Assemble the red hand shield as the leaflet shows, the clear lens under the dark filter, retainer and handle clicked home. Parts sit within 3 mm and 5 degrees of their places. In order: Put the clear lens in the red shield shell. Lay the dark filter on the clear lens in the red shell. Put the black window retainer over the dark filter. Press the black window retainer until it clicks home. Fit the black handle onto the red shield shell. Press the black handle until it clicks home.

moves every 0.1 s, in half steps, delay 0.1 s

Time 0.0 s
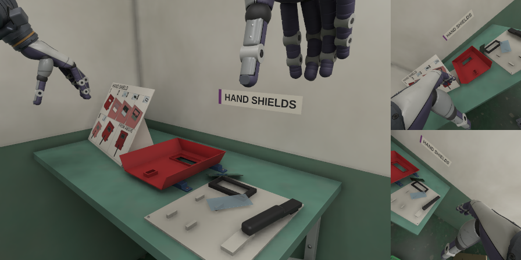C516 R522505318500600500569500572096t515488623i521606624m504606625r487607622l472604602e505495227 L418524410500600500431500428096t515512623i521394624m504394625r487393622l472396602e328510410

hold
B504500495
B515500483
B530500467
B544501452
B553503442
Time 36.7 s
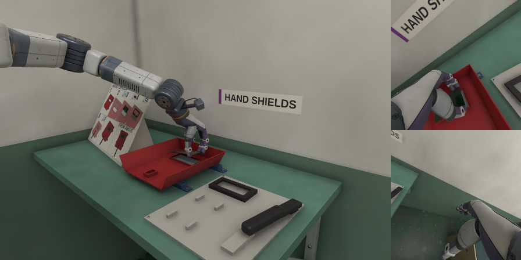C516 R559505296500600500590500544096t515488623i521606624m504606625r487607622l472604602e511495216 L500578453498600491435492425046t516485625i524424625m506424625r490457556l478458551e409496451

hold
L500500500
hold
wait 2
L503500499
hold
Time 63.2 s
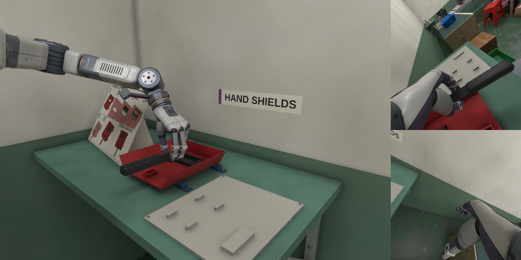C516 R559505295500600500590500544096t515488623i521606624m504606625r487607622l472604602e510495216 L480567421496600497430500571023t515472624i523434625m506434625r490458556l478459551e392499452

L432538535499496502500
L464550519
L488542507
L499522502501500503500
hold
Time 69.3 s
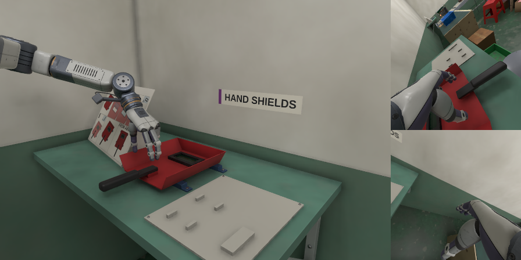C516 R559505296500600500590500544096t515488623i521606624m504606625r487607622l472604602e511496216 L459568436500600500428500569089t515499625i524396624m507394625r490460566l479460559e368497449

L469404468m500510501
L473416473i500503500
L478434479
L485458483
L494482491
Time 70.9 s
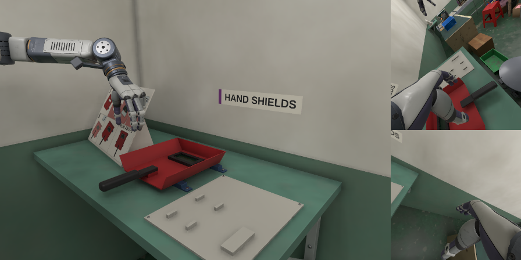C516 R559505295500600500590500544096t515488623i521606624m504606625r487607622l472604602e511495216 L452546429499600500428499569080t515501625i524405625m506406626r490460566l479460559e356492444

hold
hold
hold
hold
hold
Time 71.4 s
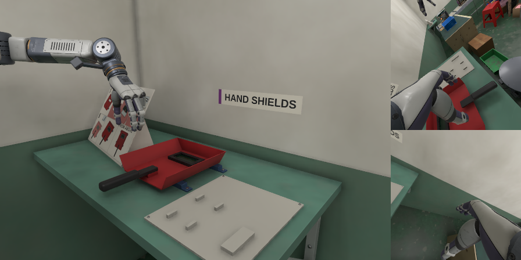C516 R559505295500600500590500544096t515488623i521606624m504606625r487607622l472604602e511495216 L452546429499600500428499569080t515501625i524405625m506406626r490460566l479460559e356492444

done
